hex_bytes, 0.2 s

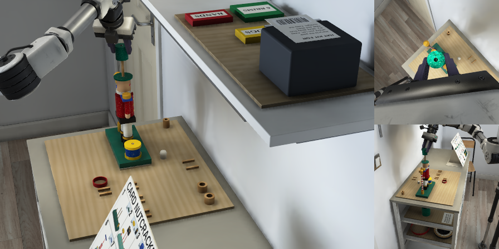R -198 685 1724, 10 87 48, 98 0 -21, 37. Base. Camera 1044, 0 48 88, 100 1 0

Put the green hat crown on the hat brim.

7E080184F800800800AFF800800800
